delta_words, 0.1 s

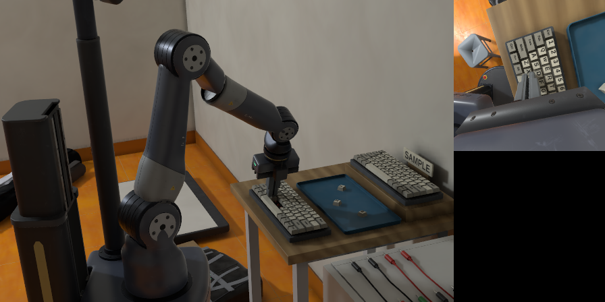R 74 772 1636, -11 94 33, 95 0 30, 3. Camera 816, -2 37 93, 100 6 0

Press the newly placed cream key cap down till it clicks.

R left 1 down 7 tipaway 0 open 3
